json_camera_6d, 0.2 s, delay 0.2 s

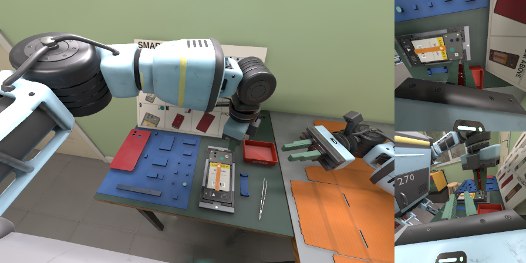R 239 53 394, -98 13 -12, -18 -74 65, 20. L 107 40 456, 0 67 75, 51 -64 57, 10. Base. Head 9 49. Camera 440, 0 -66 -75
{"right": {"position": [0.239, 0.053, 0.394], "rotation": [-0.002, -0.664, -0.747, -0.176, -0.735, 0.654], "gripper": 0.020}, "left": {"position": [0.107, 0.040, 0.456], "rotation": [-0.863, -0.376, 0.338, 0.505, -0.645, 0.574], "gripper": 0.010}, "base": [0.000, 0.000, 0.000], "head": [0.152, 0.848]}

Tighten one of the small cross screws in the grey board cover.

{"right": {"position": [0.239, 0.051, 0.393], "rotation": [0.001, -0.662, -0.750, -0.175, -0.738, 0.651], "gripper": 0.020}, "left": {"position": [0.108, 0.037, 0.455], "rotation": [-0.906, 0.315, -0.282, -0.423, -0.677, 0.602], "gripper": 0.000}, "base": [0.000, 0.000, 0.000], "head": [0.153, 0.848]}
